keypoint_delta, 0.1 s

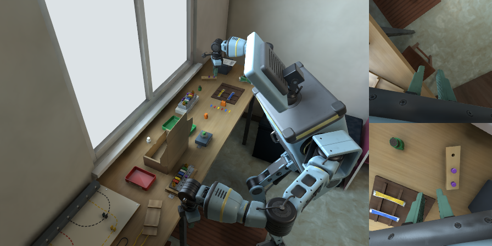R 202 1069 1697, -1 100 0, -14 0 99, 25. L 12 1075 595, 0 100 0, 29 0 -96, 26. Base. Camera 1941, -1 67 74, 100 1 0

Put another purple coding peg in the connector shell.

R508510546502500504499500503 L500501500500499500500499500 B500500500
